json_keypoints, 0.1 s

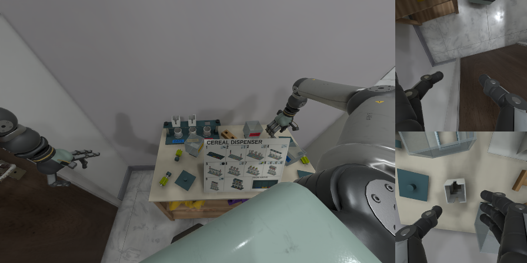R 415 -707 142, 0 0 -100, 15 99 0, 65, tips 0 -42 145, 23 40 147, 0 40 147, -23 40 147. L 554 331 225, 0 0 -100, -74 68 0, 60, tips 0 40 145, 23 -103 129, 0 -38 147, -23 -102 129. Base. Head -25 48. Camera 126 -35 757, 60 -28 -75, -42 -91 0
{"right": {"points": [415.0, -707.6, 262.5, 408.6, -749.1, 142.3, 421.5, -665.3, 142.6], "thumb": [0.0, -42.1, 145.0], "index": [23.0, 40.4, 146.7], "middle": [0.0, 40.4, 146.7], "ring": [-23.0, 40.4, 146.7]}, "left": {"points": [553.8, 330.7, 345.1, 524.2, 358.4, 225.2, 583.4, 304.1, 224.9], "thumb": [0.0, 39.8, 144.7], "index": [23.0, -102.5, 129.1], "middle": [0.0, -38.3, 146.7], "ring": [-23.0, -102.2, 129.0]}, "base": [0.0, 0.0, 0.000], "head": [-0.433, 0.839]}

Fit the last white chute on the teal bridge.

{"right": {"points": [408.2, -717.7, 229.8, 401.1, -759.9, 109.8, 413.9, -675.5, 109.8], "thumb": [0.0, -42.5, 145.0], "middle": [0.0, 40.5, 146.7], "ring": [-23.0, 40.5, 146.8]}, "left": {"points": [554.0, 330.9, 344.9, 523.9, 358.8, 225.0, 583.9, 303.8, 224.8], "thumb": [0.0, 40.1, 144.7], "index": [23.0, -101.7, 129.9], "middle": [0.0, -38.6, 146.7]}, "base": [0.0, -0.1, 0.000], "head": [-0.431, 0.839]}
